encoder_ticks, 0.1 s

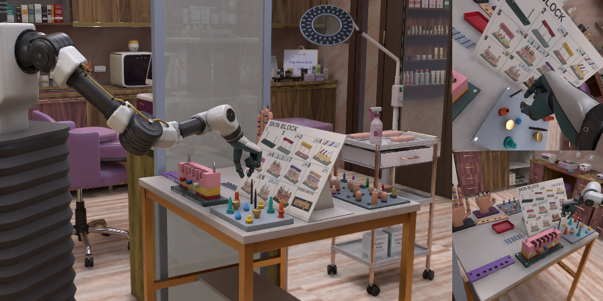R joints 9 47 82 28 -61 32, 462 -579 127, 0 1 -100, 84 -55 -1, 4, tips 16 32 123, 16 58 124, 6 44 73, -10 40 65, -21 40 59. Torso joints 438. Base. Camera -1363 -1357 588, 89 41 -19, 42 -91 0
2147,2578,2983,2362,1355,2409,4,16,32,123,16,58,124,6,44,73,-10,40,65,-21,40,59,438,0,0,2048

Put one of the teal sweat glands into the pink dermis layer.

2125,2641,2911,2455,1433,2354,10,15,28,125,15,66,125,6,44,74,-10,41,66,-21,40,59,438,0,0,2048
